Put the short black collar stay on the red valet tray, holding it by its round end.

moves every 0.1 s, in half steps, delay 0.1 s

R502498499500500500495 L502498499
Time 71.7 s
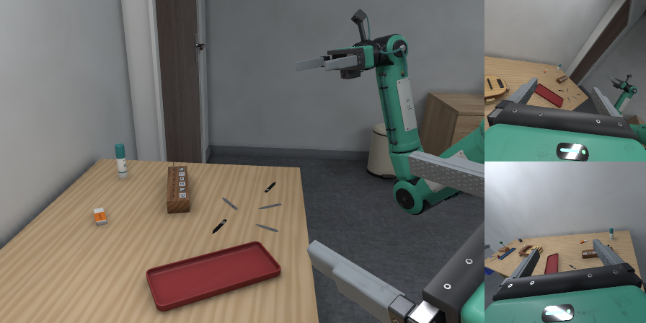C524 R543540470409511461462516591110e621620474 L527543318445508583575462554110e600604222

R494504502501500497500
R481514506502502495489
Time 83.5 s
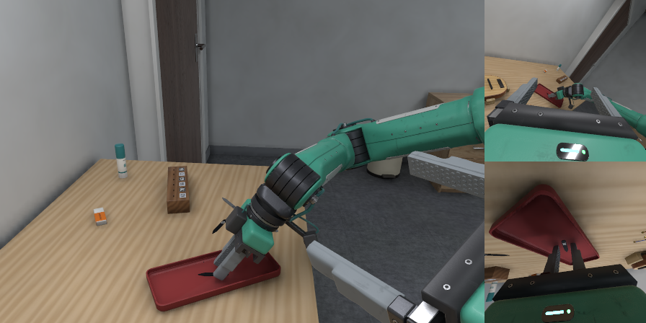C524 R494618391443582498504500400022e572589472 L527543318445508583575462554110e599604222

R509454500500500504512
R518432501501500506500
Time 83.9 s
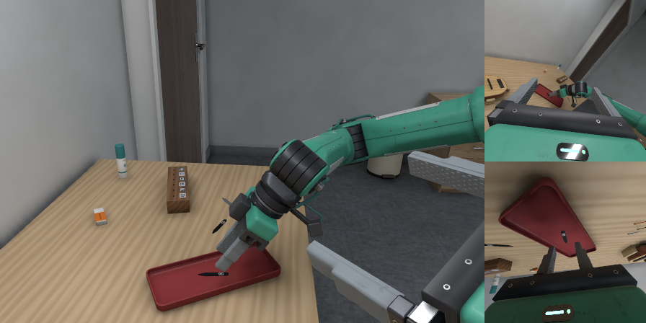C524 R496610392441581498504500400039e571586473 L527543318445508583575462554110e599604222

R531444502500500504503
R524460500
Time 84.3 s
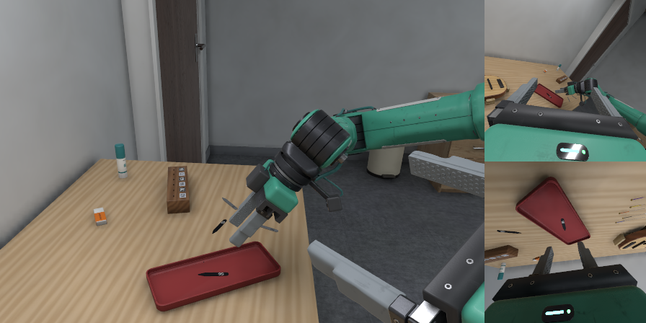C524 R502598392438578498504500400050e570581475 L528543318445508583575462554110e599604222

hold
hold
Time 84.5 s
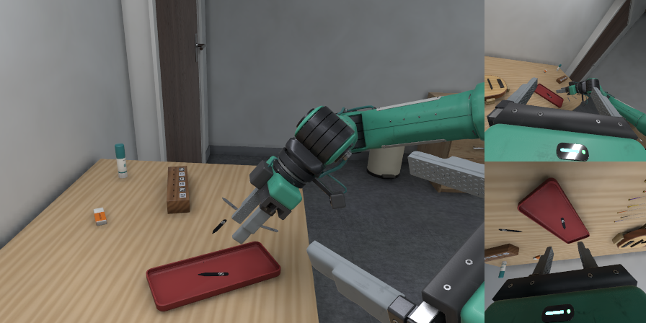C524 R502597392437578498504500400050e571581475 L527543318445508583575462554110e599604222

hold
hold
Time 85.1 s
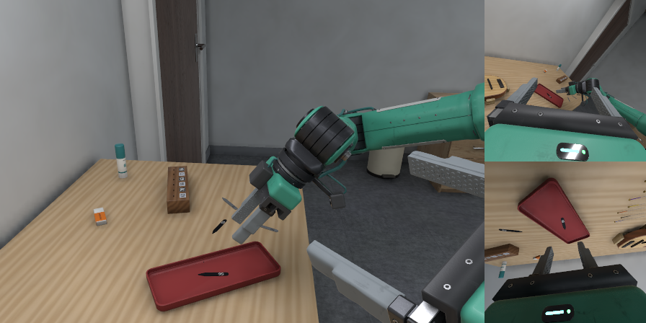C524 R502597392438578498504500400050e571582475 L527543318445508583575462554110e599604222

hold
hold
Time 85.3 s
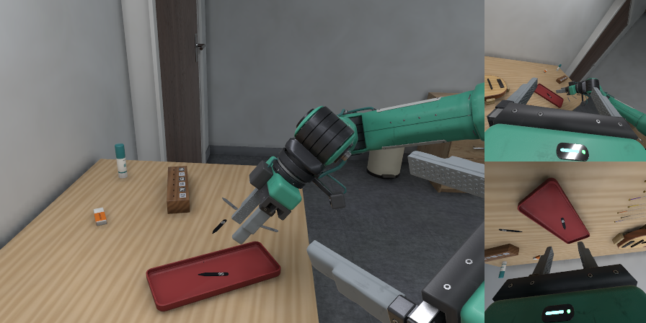C524 R502597392438578498504500400050e571582475 L527543318445508583575462554110e599604222

done
